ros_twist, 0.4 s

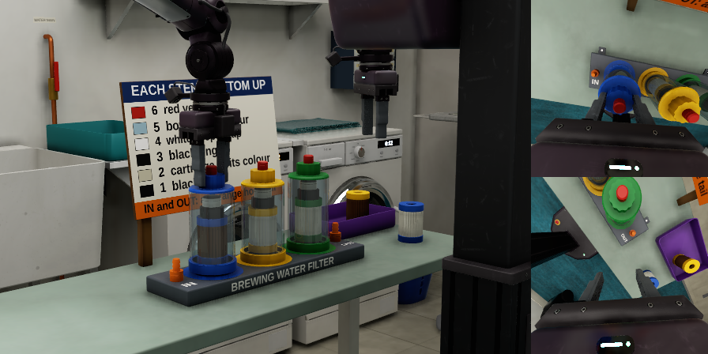R 337 -245 1046, 0 0 -100, 89 -46 0, 58. L 413 116 984, 0 0 -100, 10 -99 0, 47. Base. Camera -693 1011 1218, 72 -67 -16, -68 -73 0

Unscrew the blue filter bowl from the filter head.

right_twist: {linear: {x: 0.000, y: 0.000, z: 0.000}, angular: {x: 0.00, y: 0.00, z: 0.00}}
right_gripper: {position: 0.058}
left_twist: {linear: {x: -0.001, y: -0.001, z: 0.000}, angular: {x: 0.02, y: -0.01, z: 0.01}}
left_gripper: {position: 0.066}
cmd_vel: {linear: {x: 0.000, y: 0.000}, angular: {z: 0.000}}
